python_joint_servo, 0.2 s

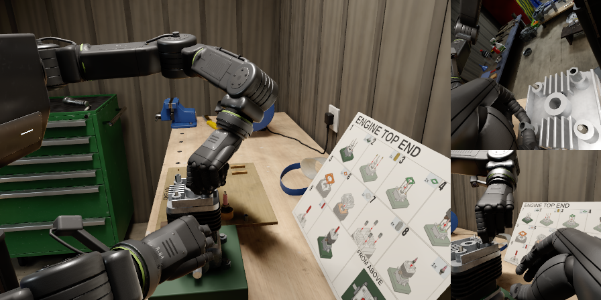R joints 36 55 -47 106 118 -35 -15, 481 -99 175, -18 76 -63, 79 49 36, 11, tips 13 27 105, 18 51 105, 3 51 105, -10 52 102, -23 53 92. L joints 93 22 -101 76 133 -76 -85, 493 21 186, -1 0 -100, 64 77 0, 1, tips 14 -28 90, 15 -46 93, 5 -38 53, -9 -35 47, -18 -35 43. Torso joints 811. Base. Camera 625 -479 462, -18 92 -35, 98 18 -4
right.servo_j([0.621, 0.960, -0.823, 1.859, 2.068, -0.613, -0.257])
right.gripper.move(0.011)
right.move_thumb(0.013, 0.027, 0.105)
right.move_index(0.018, 0.051, 0.105)
right.move_middle(0.003, 0.051, 0.105)
right.move_ring(-0.010, 0.052, 0.102)
right.move_little(-0.023, 0.053, 0.092)
left.servo_j([1.630, 0.390, -1.755, 1.321, 2.319, -1.325, -1.479])
left.gripper.move(0.001)
left.move_thumb(0.014, -0.028, 0.090)
left.move_index(0.015, -0.046, 0.093)
left.move_middle(0.005, -0.038, 0.053)
left.move_ring(-0.009, -0.035, 0.047)
left.move_little(-0.018, -0.035, 0.043)
torso.move(0.811)
base.move(0.000, 0.000, 0.000)

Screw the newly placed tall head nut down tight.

right.move_index(0.018, 0.051, 0.106)
right.move_ring(-0.010, 0.051, 0.102)
right.move_little(-0.023, 0.054, 0.092)
left.servo_j([1.632, 0.392, -1.756, 1.324, 2.317, -1.322, -1.474])
left.gripper.move(0.000)
left.move_thumb(0.015, -0.031, 0.089)
left.move_index(0.016, -0.042, 0.091)
left.move_middle(0.005, -0.037, 0.054)
left.move_ring(-0.009, -0.036, 0.047)
left.move_little(-0.018, -0.036, 0.043)
